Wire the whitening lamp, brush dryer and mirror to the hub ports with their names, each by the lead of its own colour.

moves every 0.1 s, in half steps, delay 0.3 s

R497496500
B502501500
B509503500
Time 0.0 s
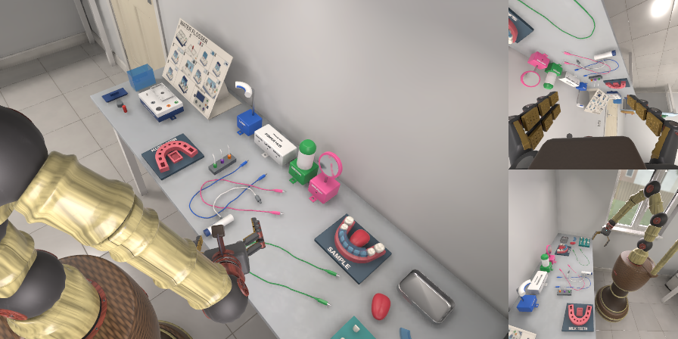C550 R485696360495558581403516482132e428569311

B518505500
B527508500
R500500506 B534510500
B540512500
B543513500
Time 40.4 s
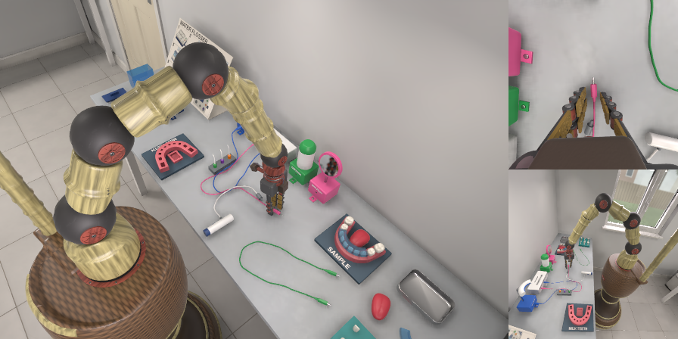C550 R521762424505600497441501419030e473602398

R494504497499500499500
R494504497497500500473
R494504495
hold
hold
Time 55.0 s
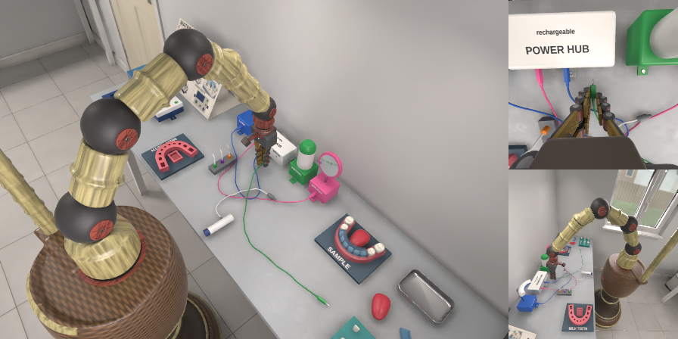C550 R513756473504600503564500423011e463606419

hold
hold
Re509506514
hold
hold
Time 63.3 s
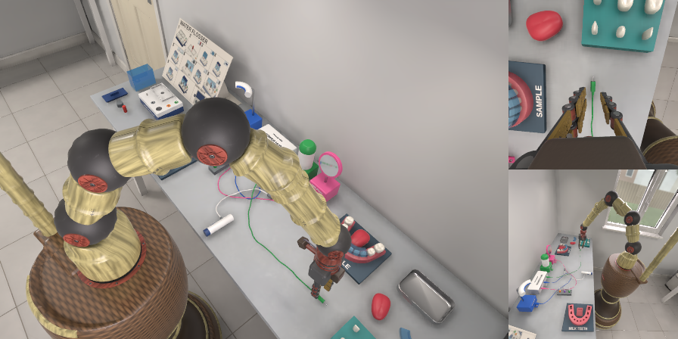C550 R551750345504600497432500427030e484597351

hold
hold
hold
R494496503
hold
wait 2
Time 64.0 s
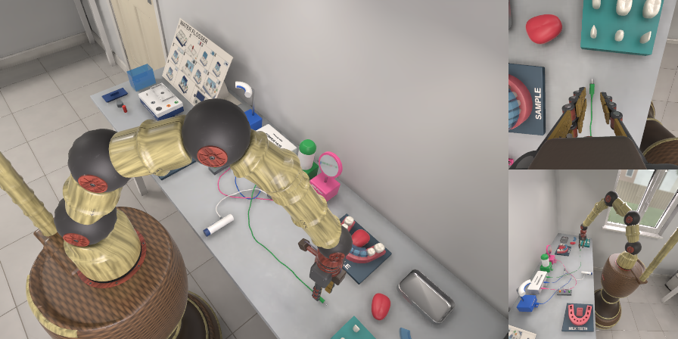C550 R551750344504600496432500427030e484598350

R497514506500504500500
R495534512499510499500
R493550513500510500500
R496550507500508500500
R497538500
R497524497
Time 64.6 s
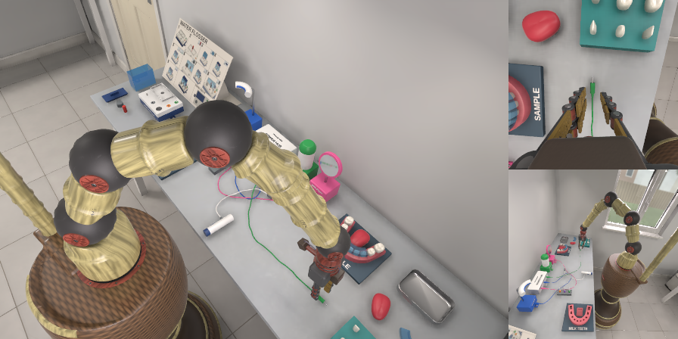C550 R551754345504600496430500429030e485600351

R497510500
hold
hold
R494504500499500501470
hold
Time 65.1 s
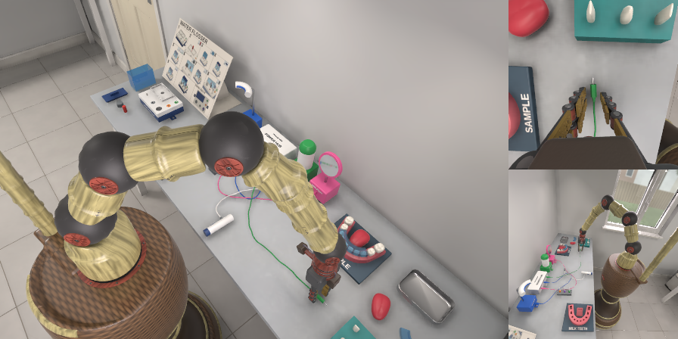C550 R551762346504600496427500431030e489605352

hold
hold
hold
Re510500501
hold
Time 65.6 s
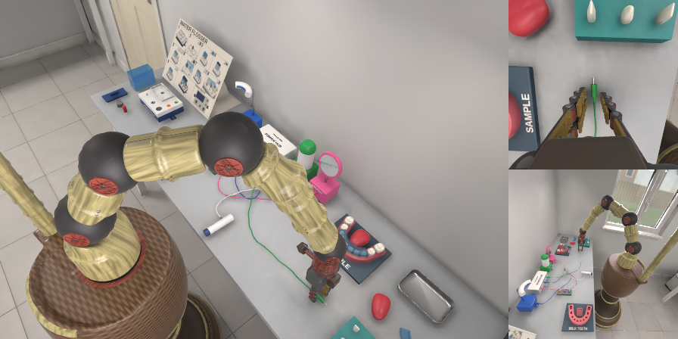C550 R551762347504600496427500431027e489606352

hold
hold
hold
R494500497
hold
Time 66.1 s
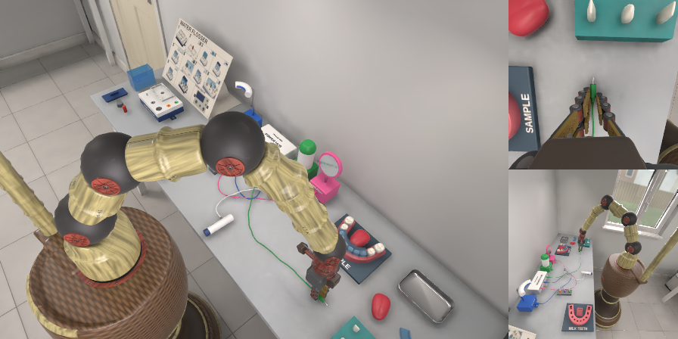C550 R551763347504600496427500431012e490605352

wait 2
R495484506
R494466516
R494442533499494499500
R489432550500486500500
R490436567500476500500
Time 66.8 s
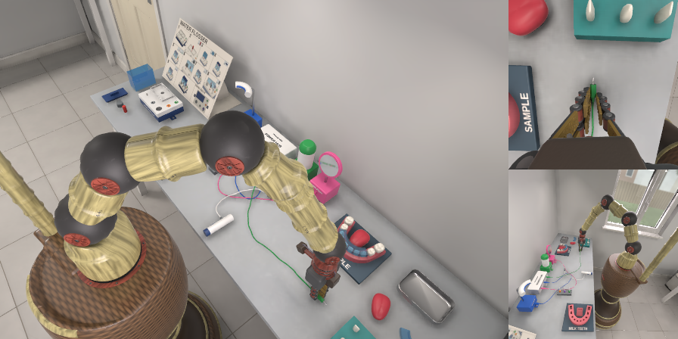C550 R550761347504600495427500431011e490605352

R489452577501468501500
R489470583501462501500
R488480584503460503500
R488486584503458503500
R486490585501458501500
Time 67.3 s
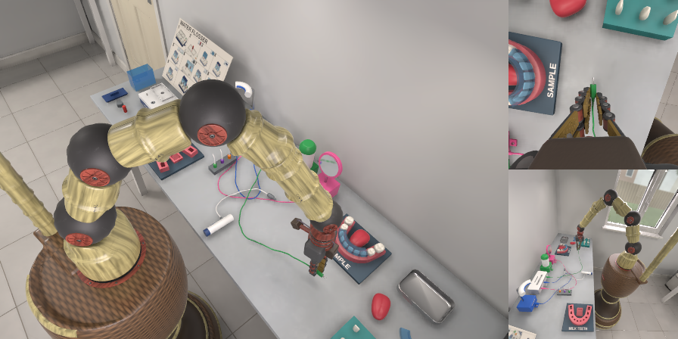C550 R549748362505600496441499419011e482595360

R486494585500460500500
R485496587500460500500
R484496586501460501500
R479496584503460500500
R478496583503460500500
